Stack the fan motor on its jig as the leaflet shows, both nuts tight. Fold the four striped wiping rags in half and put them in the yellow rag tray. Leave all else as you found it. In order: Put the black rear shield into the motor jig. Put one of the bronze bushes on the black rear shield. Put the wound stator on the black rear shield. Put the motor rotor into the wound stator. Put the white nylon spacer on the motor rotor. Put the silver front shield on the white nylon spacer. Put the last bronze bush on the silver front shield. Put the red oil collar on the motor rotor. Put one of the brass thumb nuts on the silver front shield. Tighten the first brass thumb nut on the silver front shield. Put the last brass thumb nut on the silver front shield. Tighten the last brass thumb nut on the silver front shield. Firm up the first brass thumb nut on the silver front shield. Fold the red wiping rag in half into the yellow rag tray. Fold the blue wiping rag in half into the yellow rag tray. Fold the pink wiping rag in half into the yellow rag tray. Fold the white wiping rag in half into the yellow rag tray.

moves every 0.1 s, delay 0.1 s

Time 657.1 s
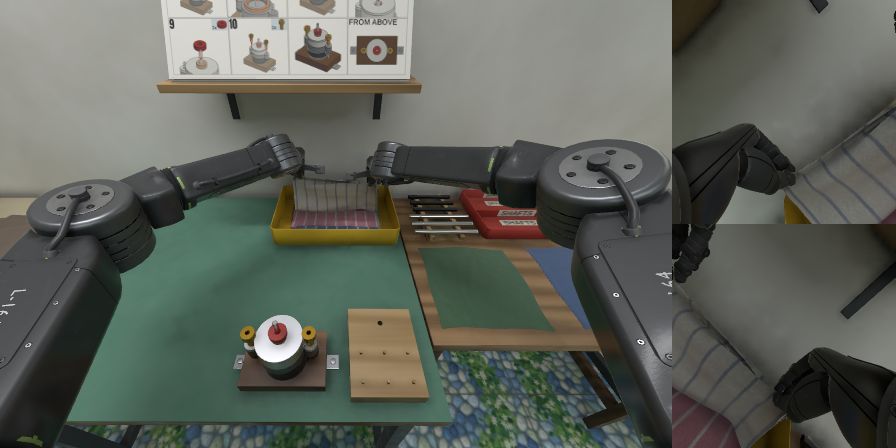C541 R525592400500595533500467595000t514538602i517550605m504549605r489544603l477546592e570539305 L476588405500592538500538408002t511465605i516456606m503445604r489456603l477455592e429552306 E500540

R501508492498500500500 L500511491497500500500
R500510490496500500500 L500513487494500500500
R500512487495500500500 L500515484492500500500
R500512486494500500500 L500516483491500500500
R500513485493500500500 L500516482490500500500
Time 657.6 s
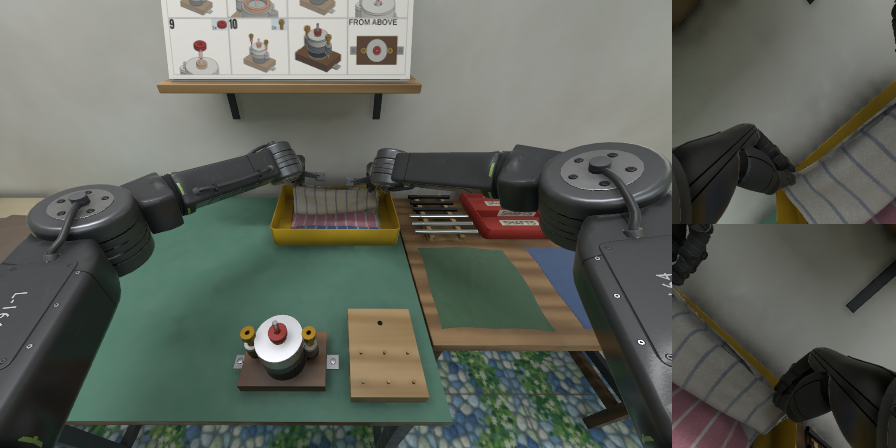C541 R525596398500595530500470595000t514538602i517550605m504549605r489544603l477546592e571540305 L477593402500594534500534406002t511465605i516456606m503445604r489456603l477455592e428553306 E500540

R500514485492500500500 L500517482490500500500e499501500
R500514484492500500500 L500517482491500500500
R500514484492500500500 L500518482491500500500
R500514484493500500500 L499517482491500500500
R500515484493500500500 L499517481491500500500
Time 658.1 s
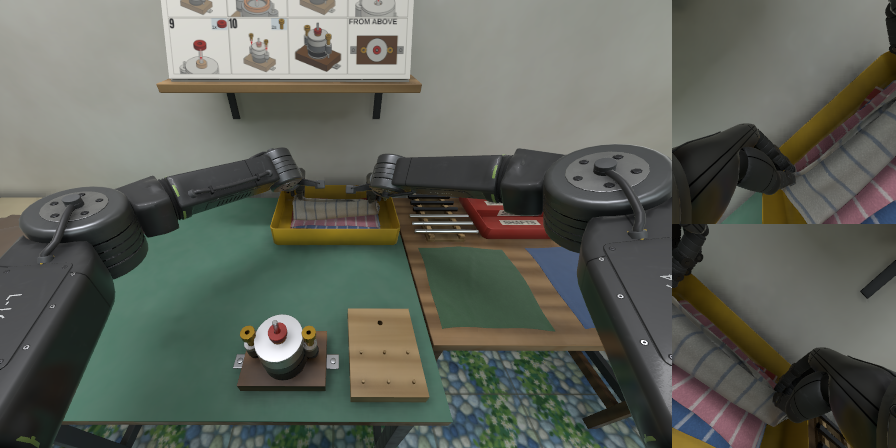C541 R525601393500598522500478598000t514538602i517550605m504549605r489544603l477546592e573541305 L477599396500597523500523403002t511465605i516456606m503445604r489456603l477455592e426554305 E500540

R500514485493500500500 L499516483492500500500
R500512486493500500500 L500514484492500500500
R500510487493500500500 L500512486493500500500
R500510487493500500500 L500511486493500501500
R500510487493500500500 L500511487493500500500
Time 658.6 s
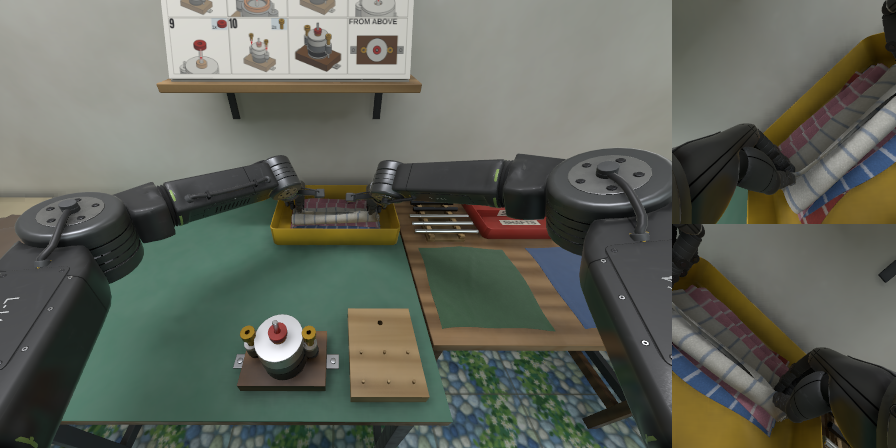C541 R525606387500599513500487599000t514538602i517549605m504549605r489544603l477546592e574541305 L476605389500599512500512401002t511465605i516456606m503445604r489456603l477455592e424555305 E500540

R500510487493500500500 L500511487493500500500
R500509487493500500500r500499500 L500511487493500500500
R500509488494500500500 L500510487494500500500
R500506490495500500500 L500507490
L500504494497500500500
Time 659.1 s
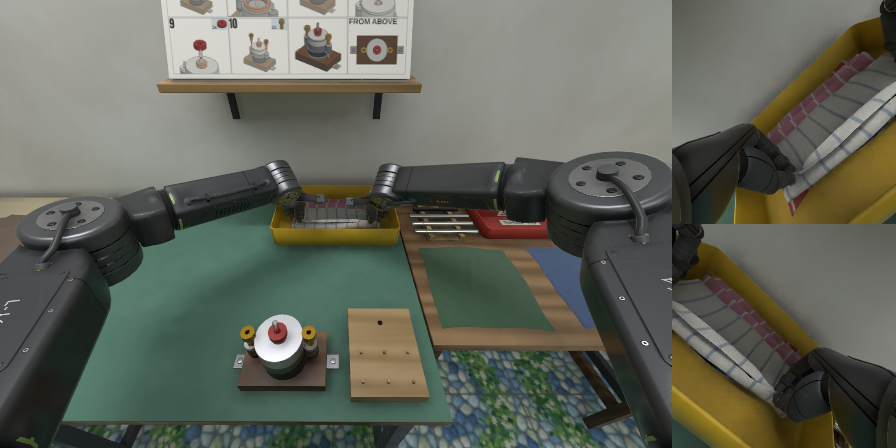C541 R525611382500600503500497600000t514537602i517549605m504548605r489544603l477546592e575542305 L476610384500600502500502400002t511465605i516456606m503445604r489456603l477455592e423556305 E500540

hold
hold
hold
hold
Rt501510495i500491496m500496498r500502500l499501500 Lt504481492i500513495r500498500l500498500
Rt499499500i500499499m500503500r500508500l499506500 Lt503495497i501501499m500498501r500492500l499493501
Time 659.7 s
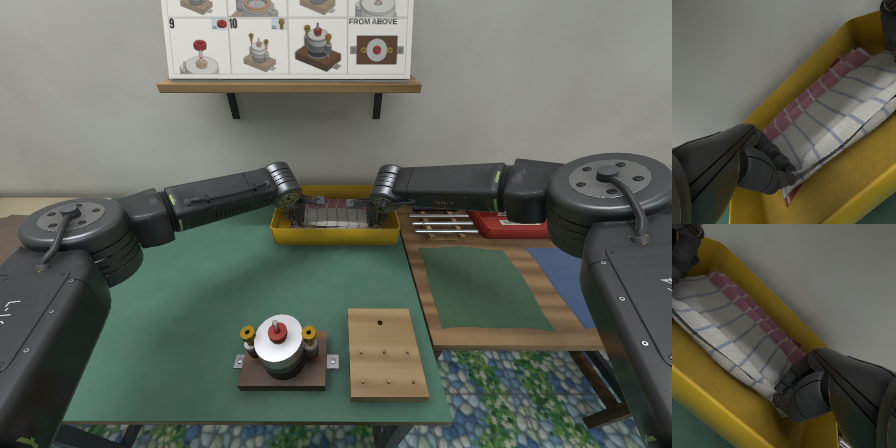C541 R525612380500600500500500600000t514537602i517549605m504548605r489543603l477546592e575543305 L476611383500600500500500400002t511465605i516456606m503445604r489456603l477455592e423557305 E500540

Rt499486502i501508500m500510500r500512500l498513500 Lt502511500i502489500m500495502r500487500l500486500
Rt498481503i500511501m500512501r500515500l500516500 Lt502517500i502489499m500494502r500485500l500488500
Rt499481502i501511500l502509500 Lt502519501i501483499m500496501
Rt499490501i500506500r500507500l501506500 Lt500511500i500490499l501494500
Rt500496500 Lt500504500i500495500
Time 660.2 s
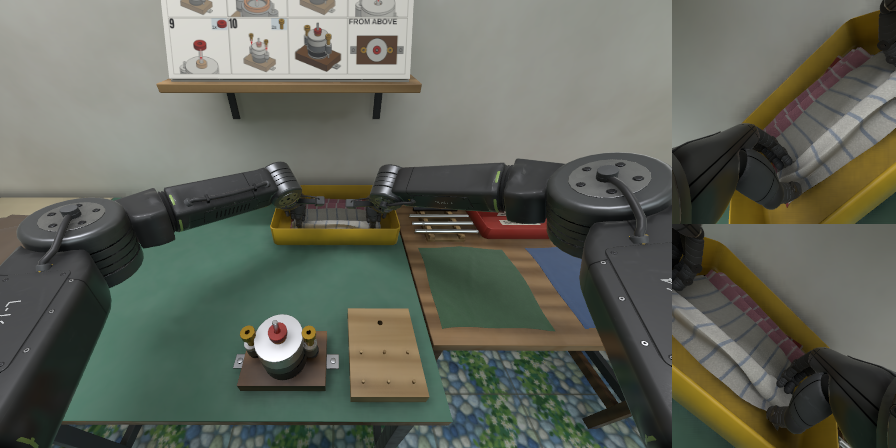C541 R525612380500600500500500600028t513520604i518560605m504560605r489559602l477561592e575543305 L476611383500600500500500400027t513481605i518442605m503440605r489440603l476441592e423557305 E500540

hold
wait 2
R500497499 L500497498
R500492499 L500492498
R500485499 L500485499
R500477500501500500500e500496500 L500478499e501487500
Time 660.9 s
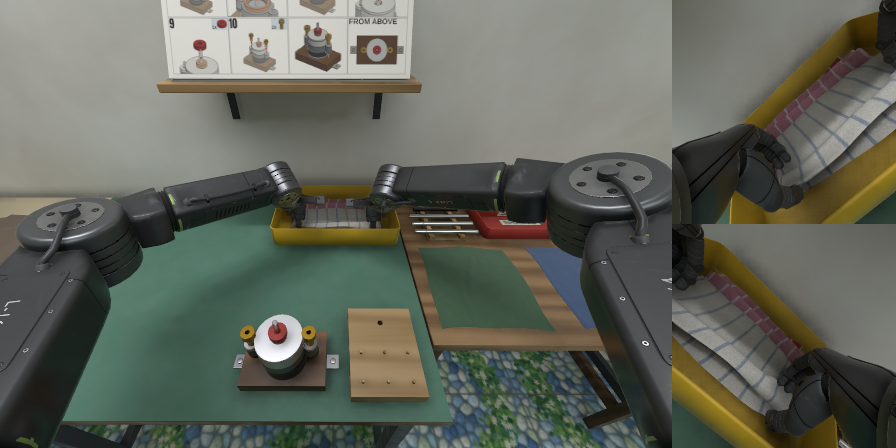C541 R525611380500600500500500600030t512518604i518561605m504561606r489561603l476562592e575542305 L476611382500600500500500400030t513482605i518439605m503440605r489439603l477437592e423557305 E500540

R500472500e500487497 L500473499501500500500
R501470501502500500500 L500469500502500500500
R501469502503500500500 L500469501503500500500
R500469504505500500500 L499469502504500500500
R500469506506500500500 L499469503506500500500
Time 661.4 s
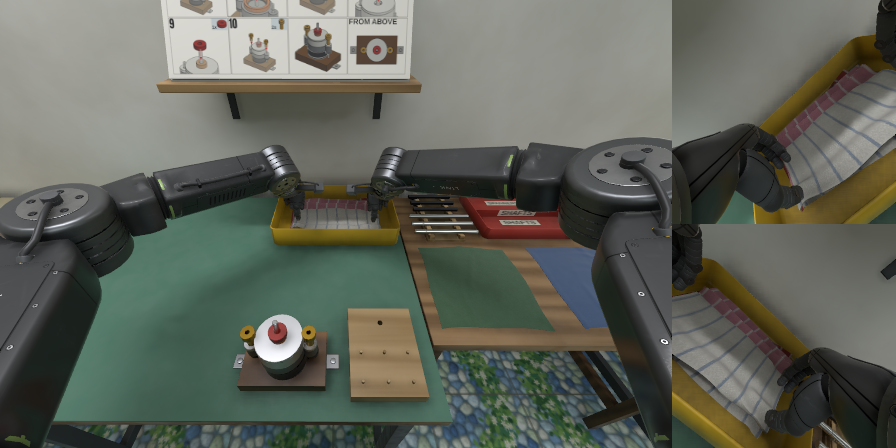C541 R525602381500600501500499600030t512518604i518561605m504561606r489561603l476562592e576538304 L476601383500600501500501400030t513482605i518439605m503440605r489439603l477437592e423551304 E500540

R500469506506500500500 L499469504506500500500
R501472506506500500500 L500472504506500500500
R501477504505500500500 L500477503505500500500
R501484503 L500484501
R500490501
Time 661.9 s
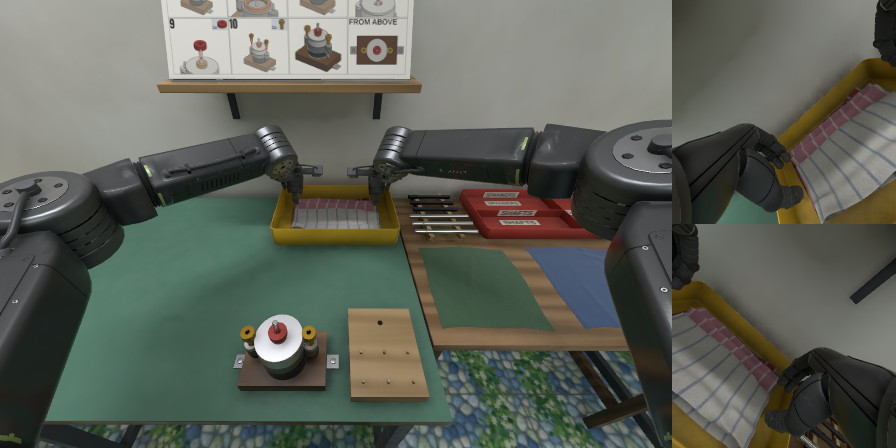C541 R525591384500600509500491600030t512518604i518561605m504561606r489561603l476562592e576533302 L476590385500600508500508400030t513482605i518439605m503440605r489439603l477437592e422547304 E500540

R500495500501500500500
L500498499501500500500
hold
hold
L500499499
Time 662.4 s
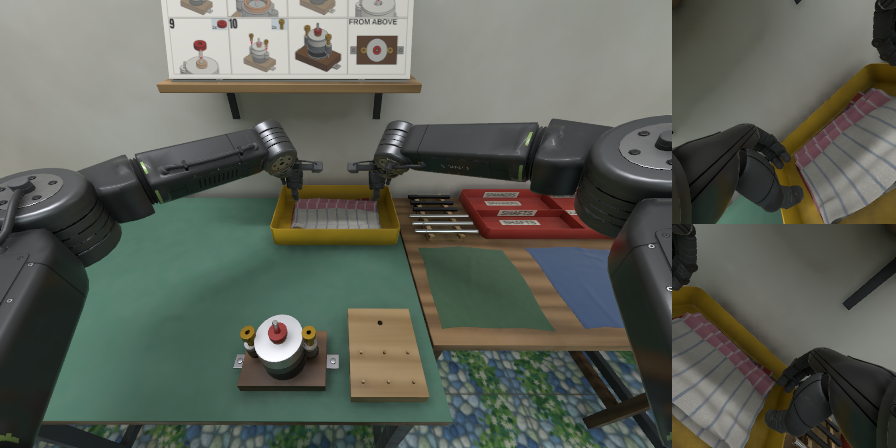C541 R525588385500599510500490599030t512518604i518561605m504561606r489561603l476562592e576532302 L476588385500599510500510401030t513482605i518439605m503440605r489439603l477437592e421546303 E500540

R500497497t500495500i500505500m500506500r500506500l500506500 L500497497t500505500i500495500m500495500r500495500l500495500
R501494493t500489500i500511500m500511500r500511500l500511500 L499493493t500510500i500489500m500489500r500489500l500489500
R503489487501500500500t500484500i500516500m500516500r500516500l500515498 L497488487t500515500i500484500m500484500r501486500l500486499
R505484481t500482500i500518500m500517500r500517500l500515496 L495483481501500500500t500518500i500482500m500482500r501483500l500486496
R506480476t500482499i500515500m500518500r500517499l501513495 L494481476t500519499i500486500m500482500r500485499l500490496
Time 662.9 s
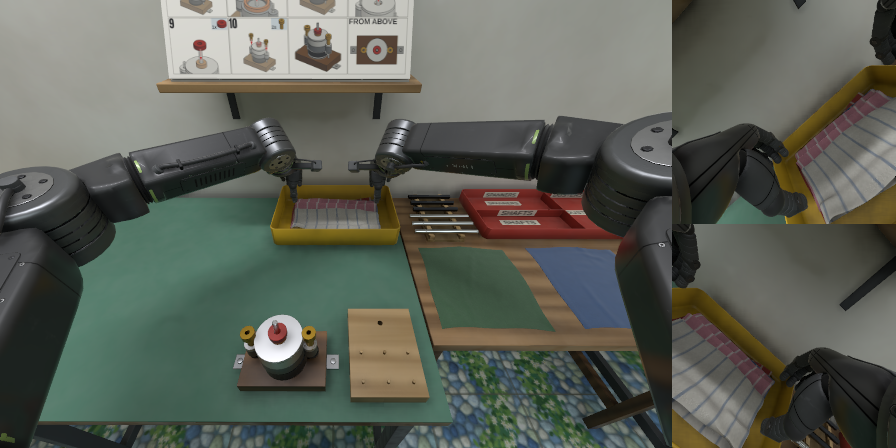C541 R526587383500599511500489599055t512506605i518574606m504573606r489574603l476575591e577531301 L476586383500599511500511401054t513493605i518427606m503427606r489427603l477425592e420545303 E500540

R506479473501500500500t500486498i500510499m500514499r500511499l500511495 L494479474501500500500t500514498i500487498m500486499r500486499l499489495
R506479472i500507498r500508499 L494480472r500490499e483486489
R506481471501500500500t500497499 L494481471501500500500t500503499e483488489
R506483470m500501500 L493483470i500498500m500499500r500498500l500497498e482489488
R507484469i500504499 L493485469e482489487
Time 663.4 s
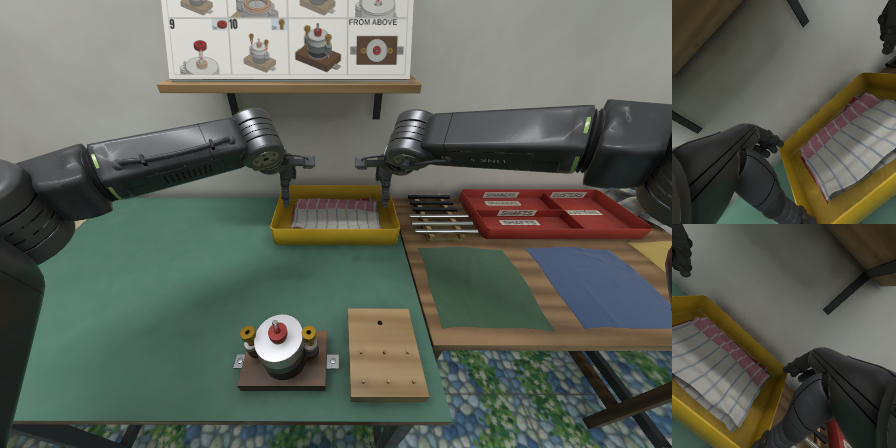C541 R528580374500599513500487599081t512490603i518585605m504590605r489589602l476588586e584526296 L474580375500599512500512401081t513510603i518411604m503411605r490410602l476413586e413541299 E500540

R507486468500500500500 L493486469e484485486
R507487468 L493487468500500500500e484481484
R507488468500500500500 L493488467e486478483
R508489468500500500500 L493488467e486476481
R507489467 L493489467e488476481
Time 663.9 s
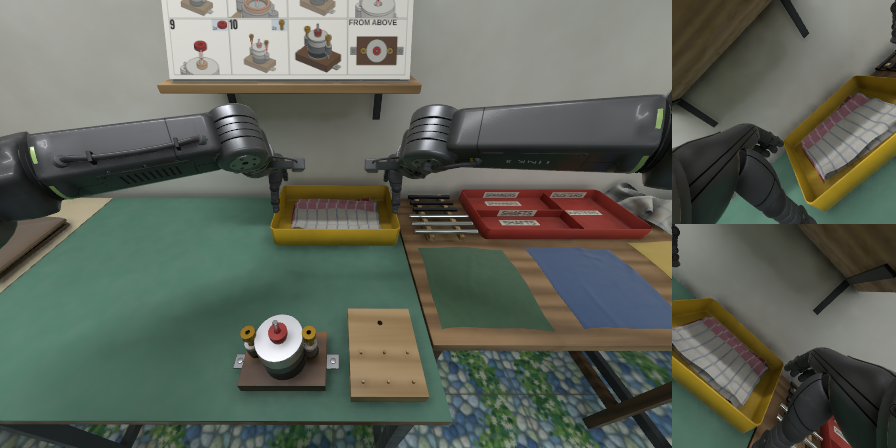C541 R530574361500599514500486599081t512490603i518589604m504590605r489590602l476588586e592521290 L471574362500599514500514401081t513510603i518411604m503410605r490410602l477414587e406535293 E500540

R507489467500500500500 L493489467500500500500e488479481
R506490470 L493490470e489484483
R505491475 L494491475e491488486
R504494483 L496493483e495490490
R503496490 L498496490
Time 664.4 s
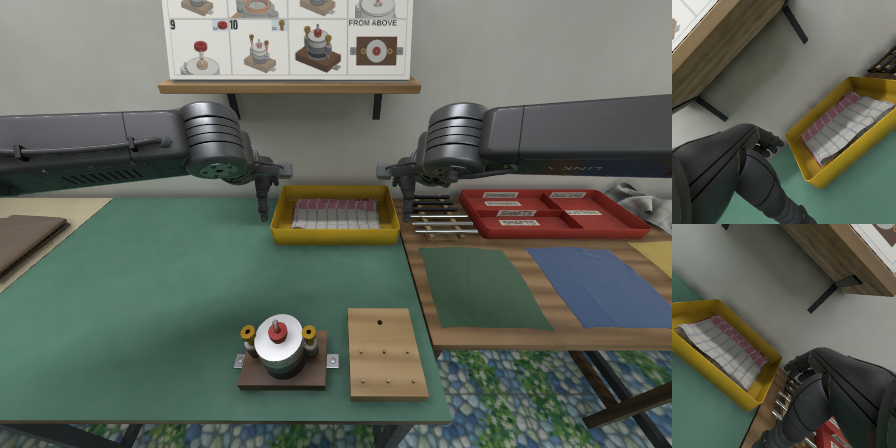C541 R533570350500599514500486599081t512490603i518589604m504590605r489590602l476588586e598519283 L468570351500599514500514401081t513510603i518411604m503410605r490410602l477414587e401528286 E500540

hold
hold
hold
hold
hold
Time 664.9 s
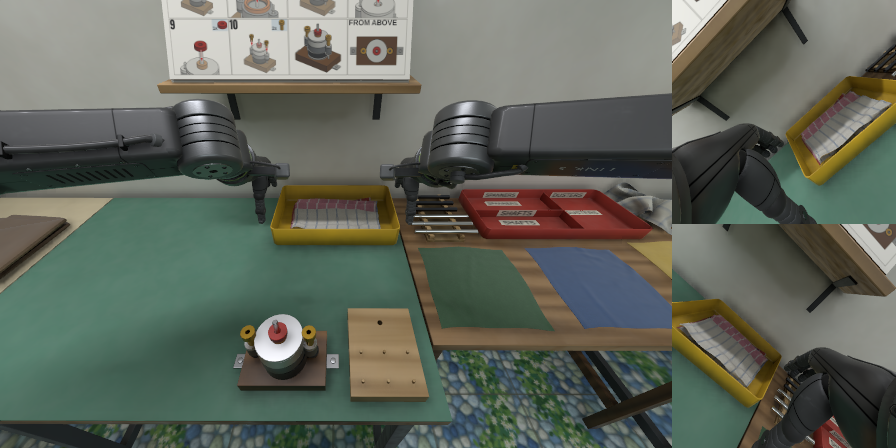C541 R533570349500599514500486599081t512490603i518589604m504590605r489590602l476588586e599519282 L468570349500599514500514401081t513510603i518411604m503410605r490410602l477413586e400526284 E500540

hold
hold
hold
hold
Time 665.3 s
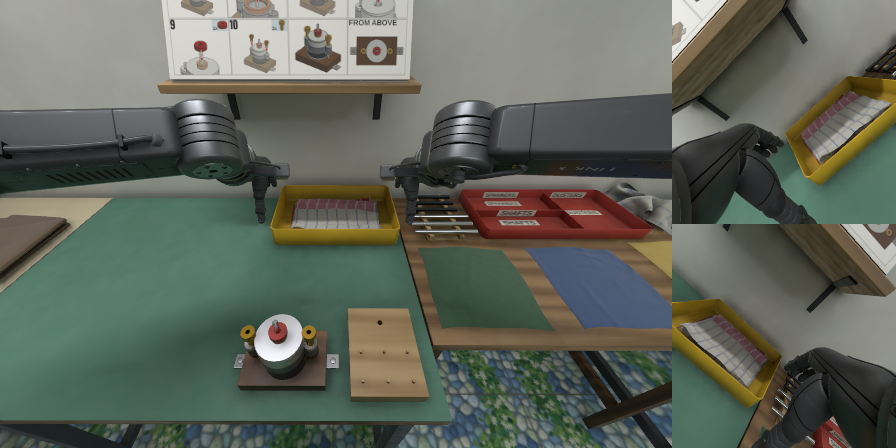C541 R533570349500599514500486599081t512490603i518589604m504590605r489590602l476588586e599519282 L468570349500599514500514401081t513510603i518411604m503410605r490410602l477413586e400526284 E500540

hold
hold
hold
hold
hold
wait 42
done
